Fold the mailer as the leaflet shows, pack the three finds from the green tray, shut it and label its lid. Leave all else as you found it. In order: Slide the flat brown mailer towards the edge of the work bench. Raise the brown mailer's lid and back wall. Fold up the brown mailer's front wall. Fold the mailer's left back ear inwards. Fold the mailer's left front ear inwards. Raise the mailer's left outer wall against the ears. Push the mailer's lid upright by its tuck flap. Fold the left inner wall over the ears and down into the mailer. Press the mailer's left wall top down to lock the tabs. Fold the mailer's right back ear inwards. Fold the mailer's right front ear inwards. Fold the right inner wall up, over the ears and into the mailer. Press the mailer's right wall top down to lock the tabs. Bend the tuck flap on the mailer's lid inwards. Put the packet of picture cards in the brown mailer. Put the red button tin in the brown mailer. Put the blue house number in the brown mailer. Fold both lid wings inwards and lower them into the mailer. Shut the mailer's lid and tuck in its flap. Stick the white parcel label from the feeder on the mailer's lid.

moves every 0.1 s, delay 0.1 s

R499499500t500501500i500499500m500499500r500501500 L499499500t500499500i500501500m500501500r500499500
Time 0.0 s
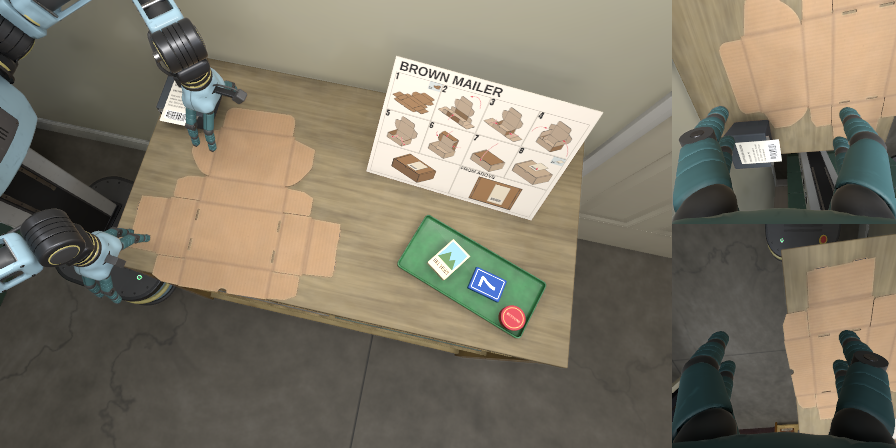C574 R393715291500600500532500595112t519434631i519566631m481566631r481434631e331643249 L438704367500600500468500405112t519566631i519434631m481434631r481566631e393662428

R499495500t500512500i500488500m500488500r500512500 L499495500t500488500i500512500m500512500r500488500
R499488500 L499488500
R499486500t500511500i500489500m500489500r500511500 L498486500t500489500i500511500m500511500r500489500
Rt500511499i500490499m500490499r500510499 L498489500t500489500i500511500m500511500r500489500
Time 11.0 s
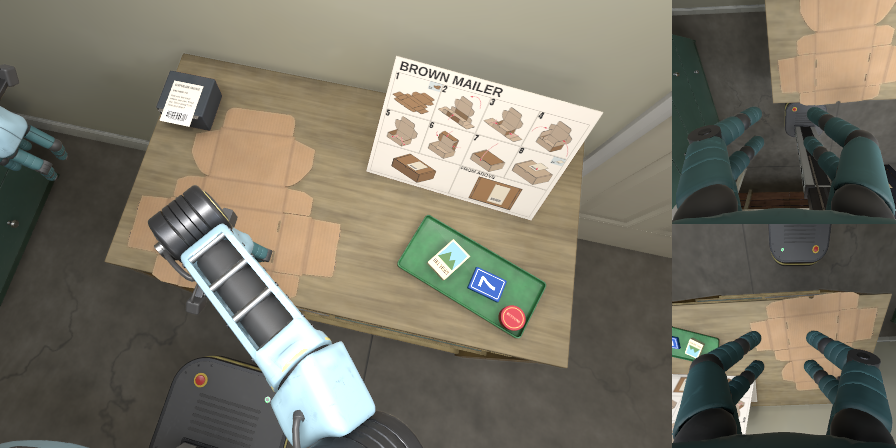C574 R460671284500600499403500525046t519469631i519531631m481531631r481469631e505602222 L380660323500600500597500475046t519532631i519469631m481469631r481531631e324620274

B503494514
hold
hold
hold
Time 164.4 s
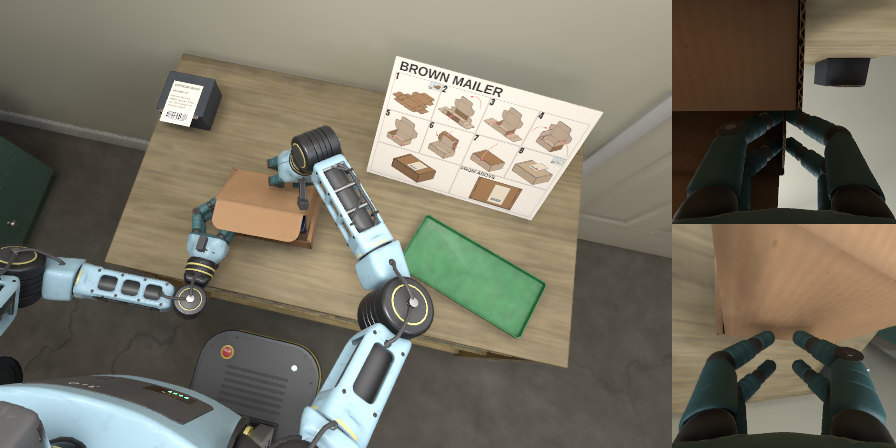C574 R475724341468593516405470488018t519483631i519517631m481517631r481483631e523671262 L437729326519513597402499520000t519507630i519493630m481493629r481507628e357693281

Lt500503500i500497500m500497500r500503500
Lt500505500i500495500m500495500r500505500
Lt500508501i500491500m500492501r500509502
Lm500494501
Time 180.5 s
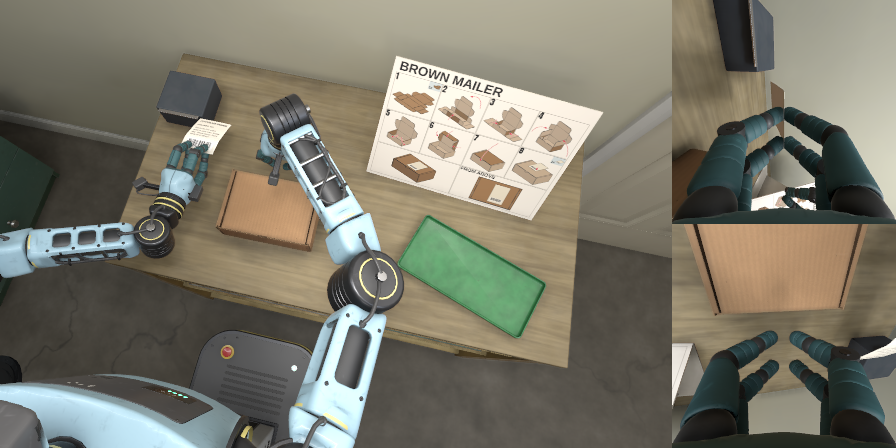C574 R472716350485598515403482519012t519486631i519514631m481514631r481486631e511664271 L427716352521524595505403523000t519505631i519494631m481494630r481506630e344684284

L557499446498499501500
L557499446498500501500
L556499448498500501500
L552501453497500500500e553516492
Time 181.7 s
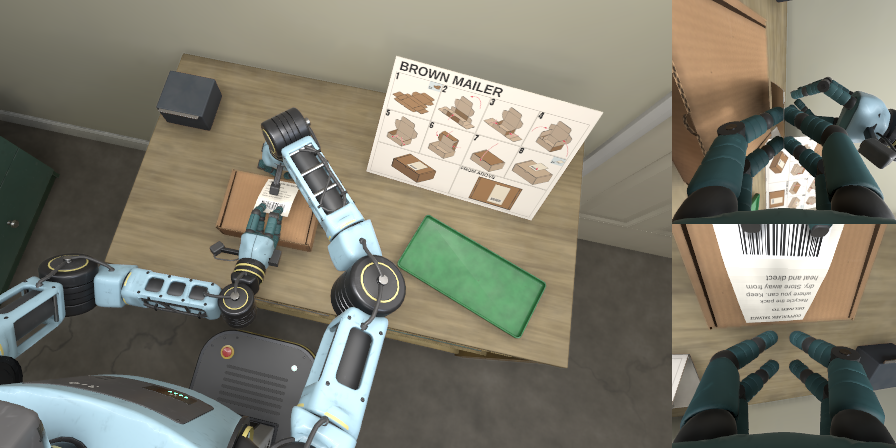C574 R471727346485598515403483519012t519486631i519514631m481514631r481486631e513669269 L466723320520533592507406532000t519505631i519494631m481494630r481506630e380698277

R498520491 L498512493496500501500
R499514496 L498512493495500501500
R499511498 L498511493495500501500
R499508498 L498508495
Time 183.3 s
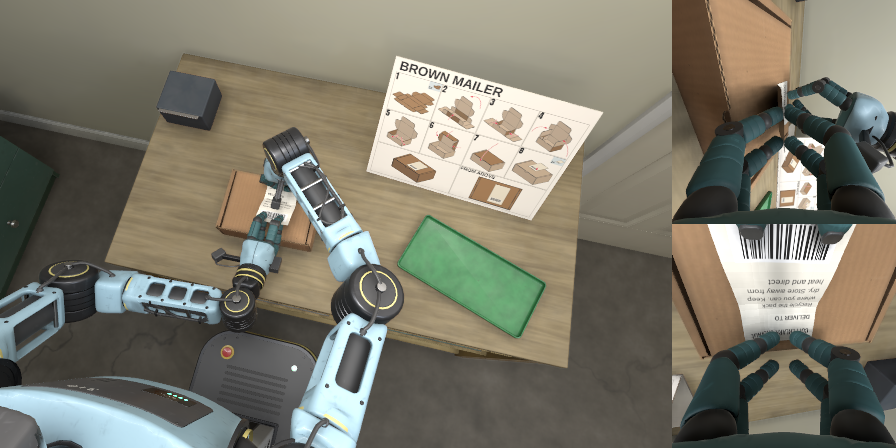C574 R471733344486598514403483519009t519488630i519514631m481514631r481486631e512671268 L466729317519540590508408539001t519509631i519492630m481491630r481509630e379699276

Rt500492504 Li500491501m500496501r500504501
L499500499i500494501
Rt500491503 L497500492
L496500484
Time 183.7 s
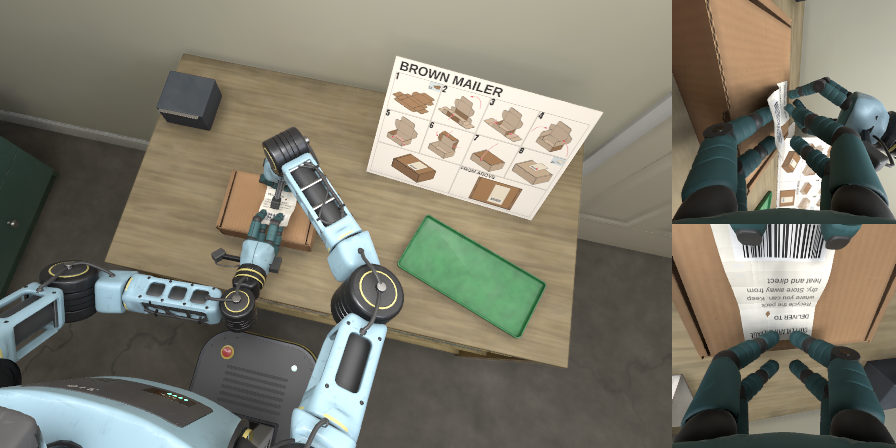C574 R471733344486598514403483519010t519488631i519514631m481514631r481486631e512671268 L466729317519540590508408539018t519516631i519481631m481485631r481515631e379699276

L494499477
R499505499 L490497472t500507500i500496498m500493500r500507500
R499496499t500490503 L476491475496500501500t500519500i500485499m500481500r500519500
R500488499501499500500t500484503i500506500m500506500r500494500 L462486483492500502500t500526501i500478500m500474500r500526500
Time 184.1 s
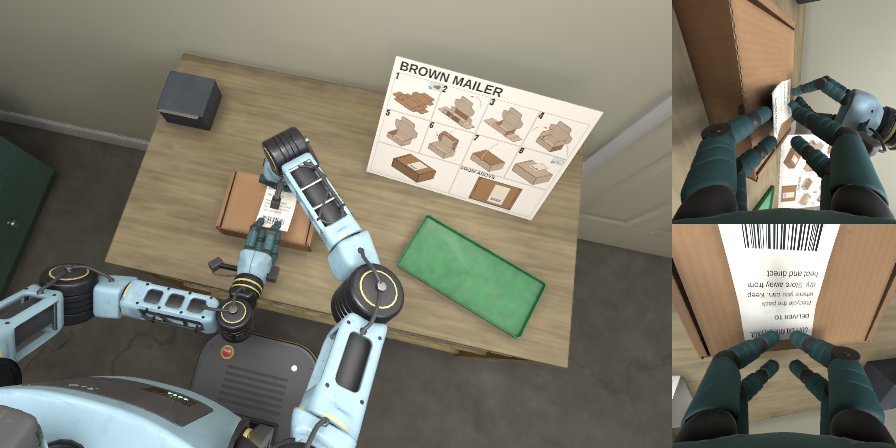C574 R471733343485598514403483519010t519487631i519514631m481514631r481486631e512671268 L463728310519540590508408539026t519519631i519477631m481481631r481518631e377701274

R500487495499494498500t500480502i500508500m500508500r500492500 L449482497488500502500t500520500i500482500
R498489489497487495500t500486500 L443481511487499503500
R497494483496482493500t500501498 L441482521487499503500
R496498481495479492500t500508498 L441484528487499503500
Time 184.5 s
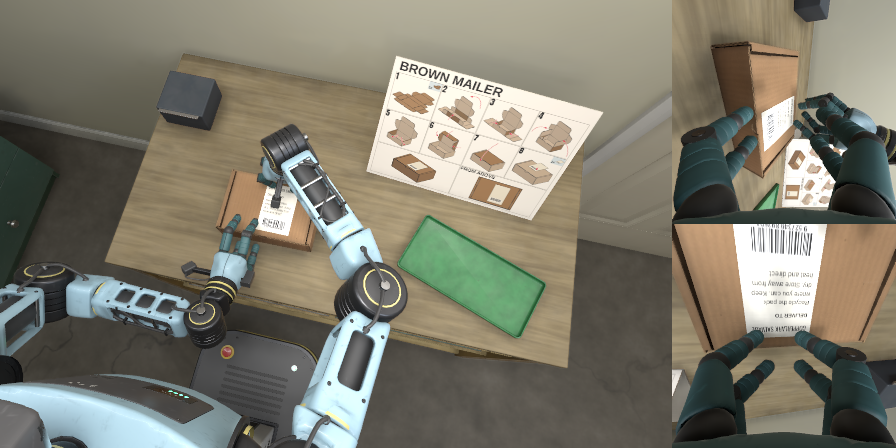C574 R471730343486598512402485514035t519469633i519520631m481520631r481480631e513670268 L451724308519550585510413548067t519542631i519459631m481460631r481540631e365699275

R497500481495479492500 L442485531487500503500
R497502481494479492500t500505499 L442485532487500503500r500501500
R497505481494479492500 L443485532488500503500
R497508482495481493500 L445486530488500503500
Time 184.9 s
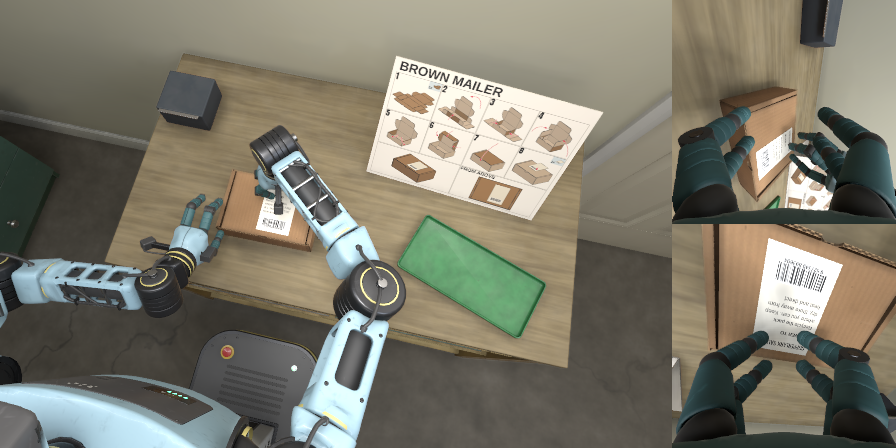C574 R470730336494600504401495489028t519477631i519521631m481522631r481478631e513669269 L430720319517564575514423562070t519543631i519457631m481458631r481542631e342688278

R498510487496486495500 L460489521
R499511492498492497500 L478493512495499501500
R500511496 L492497504
R501511497
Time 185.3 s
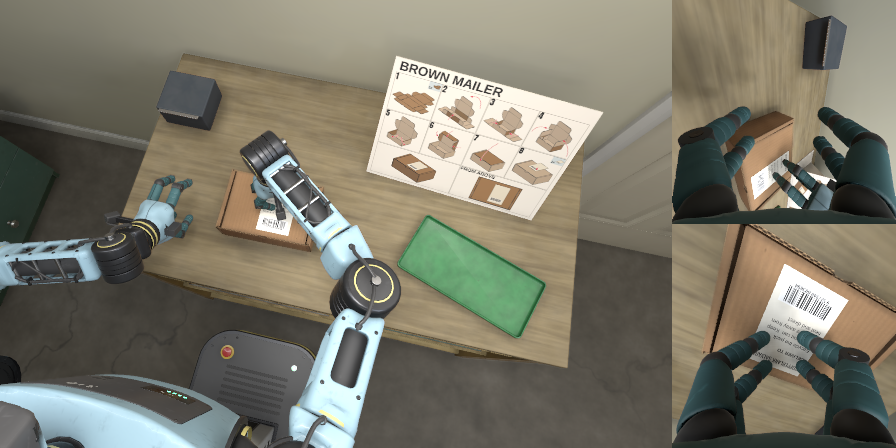C574 R469734332499600499403499475027t519478631i519521631m481522631r481478631e511670269 L418717326515570569515429569070t519543631i519457631m481458631r481542631e334681278

R501508498
R500505498
R500496499r500499501
R500488497
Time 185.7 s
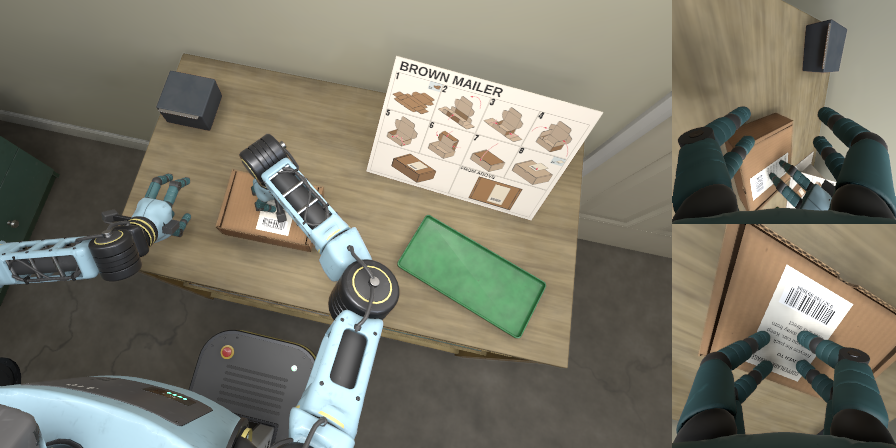C574 R469734332500600500403500474027t519478631i519521631m481521631r481479630e511670269 L417716326515571569515429569070t519543631i519457631m481458631r481542631e334681278

R498485486500500500500r500499501e513495497
R496487473e520498492
R494496468501500500500e520502490
R495503471501500500500
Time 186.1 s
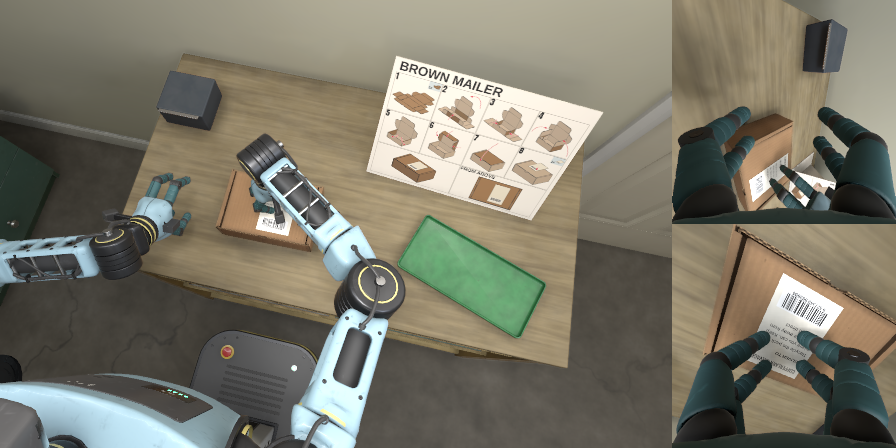C574 R468731328500600501403500474027t519478631i519522631m481522631r481478631e516669267 L417717326515571569515429569070t519543631i519457631m481458631r481542631e334682278

R497508481
R498511490
R499511496
R499511498
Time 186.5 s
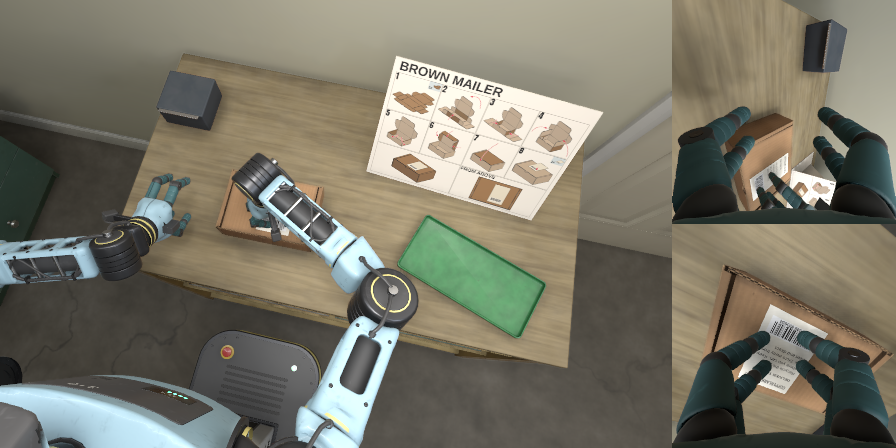C574 R467733322500600501403501474027t519478631i519522631m481522631r481478631e518671265 L418717326515571569515429569070t519543631i519457631m481458631r481542631e334682278

R500507498
R500503498
R503492498500500501500
R507479497501500502500t500494500i500507500m500507500r500494500
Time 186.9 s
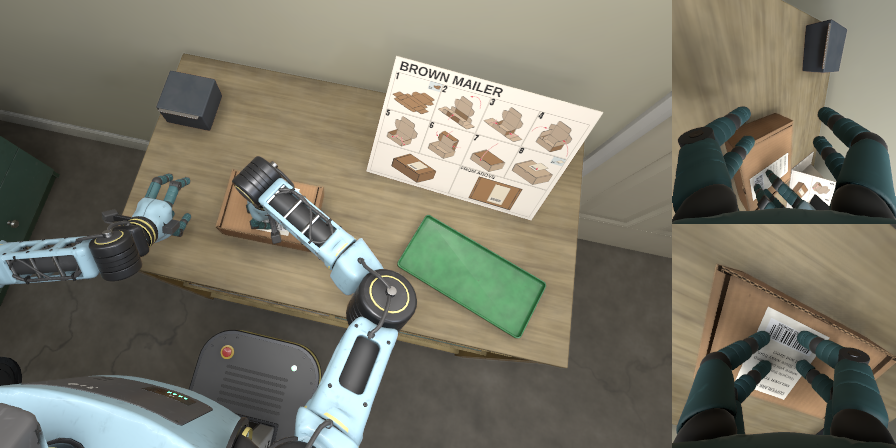C574 R467735322501600502403501474027t519478631i519522631m481522631r481477631e518671265 L417716326515571569515429569070t519543631i519457631m481458631r481542631e334682278

R522468493506500504500t500482500i500519500m500519500r500481500
R537464488510500506500t500480500i500520500m500520500r500480500
R552465483514500508500r500485500
R559467480516500509500
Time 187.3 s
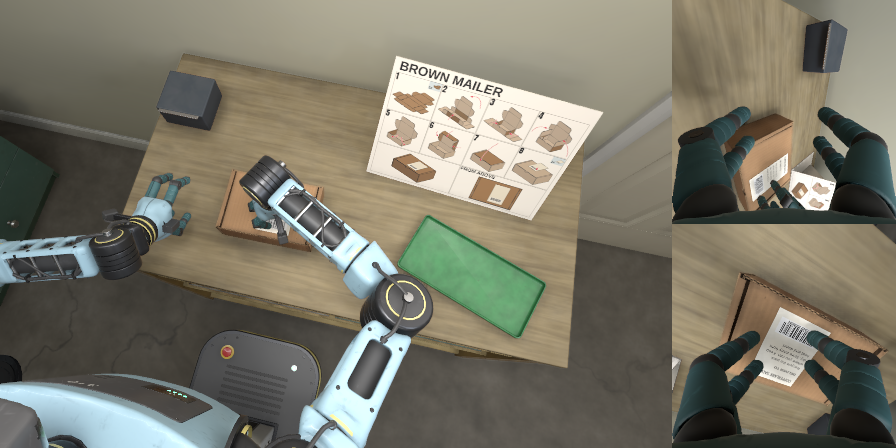C574 R473726320496600509403499474061t519461631i519538631m481538631r481462631e531669258 L417717326515571569515429569070t519543631i519457631m481458631r481542631e334682278

R562469479517500510500
R559471480517500509500
R543479485512500507500
R524487491
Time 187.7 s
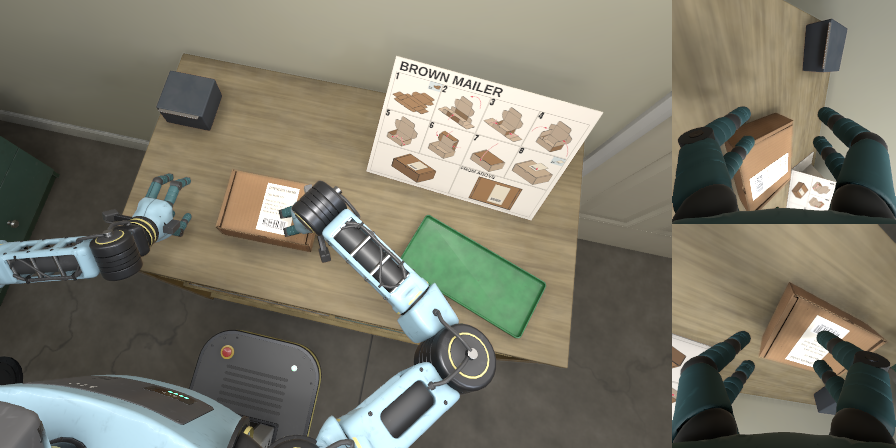C574 R492716315486595527404493473069t519457631i519542631m481542631r481457631e548664237 L418717326515571569515429569070t519543631i519457631m481458631r481542631e334682278

hold
hold
hold
hold
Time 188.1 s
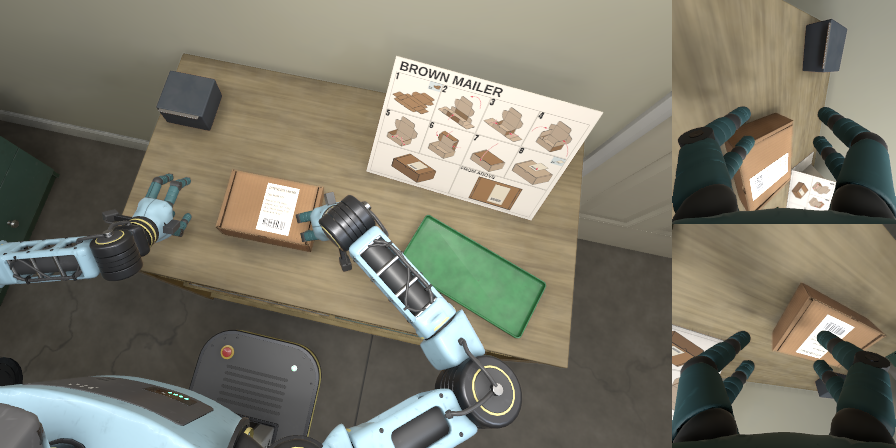C574 R496714314484594530404492473069t519457631i519542631m481542631r481457631e549662234 L418717326515571569515429569070t519543631i519457631m481458631r481542631e334682278

hold
hold
L499500499
hold
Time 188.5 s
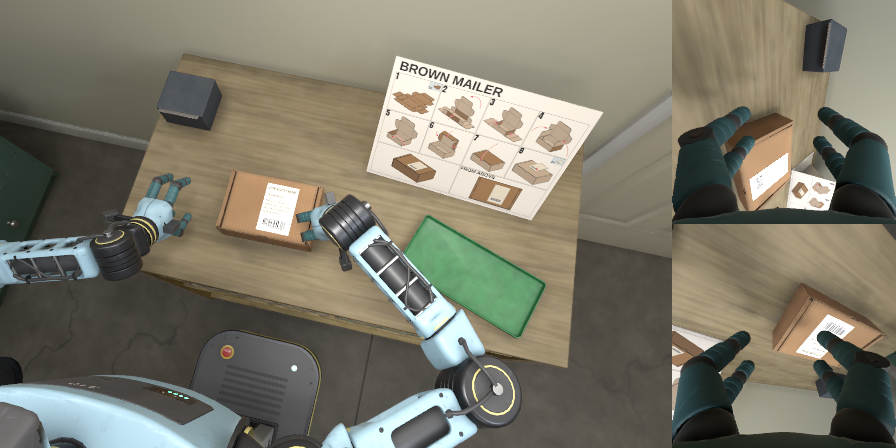C574 R496714313484594530404492473069t519457631i519542631m481542631r481457631e549662234 L418717326515571569515429569070t519543631i519457631m481458631r481542631e334682278

L499501499
R499500499 L499500499
hold
hold
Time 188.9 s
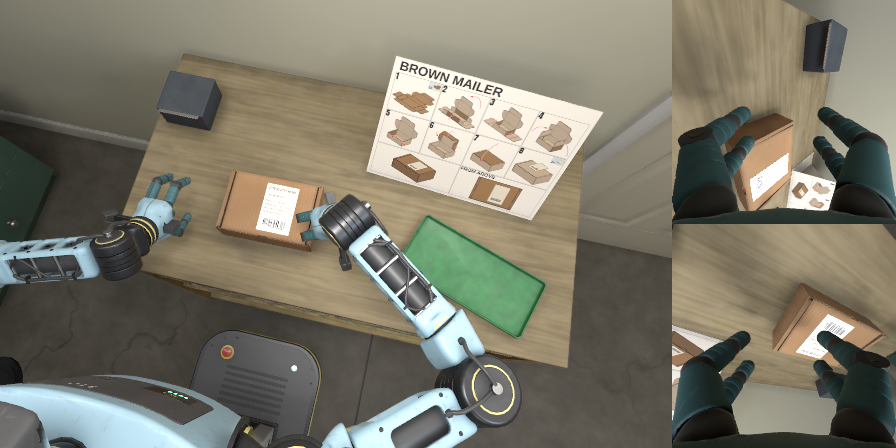C574 R496714313484594530404492473069t519457631i519542631m481542631r481457631e549663234 L418717326515571569515429569070t519543631i519457631m481458631r481542631e334682278

hold
hold
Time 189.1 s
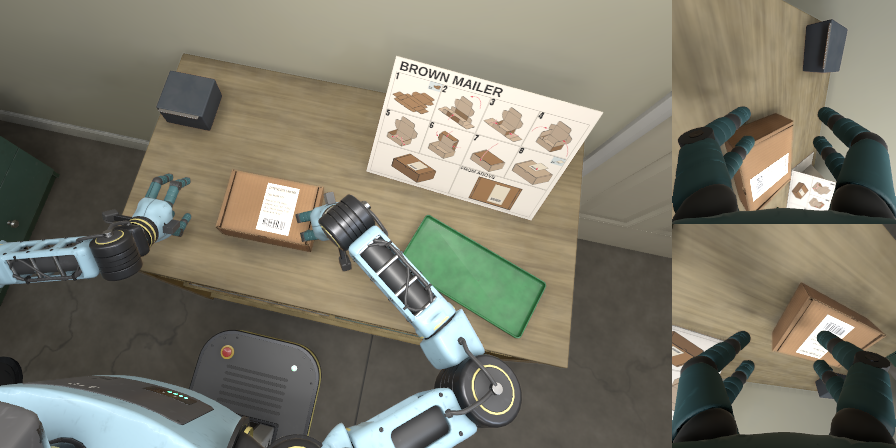C574 R496714313484594530404492473069t519457631i519542631m481542631r481457631e549663235 L417717326515571569515429569070t519543631i519457631m481458631r481542631e334682278

hold
R499499499
done
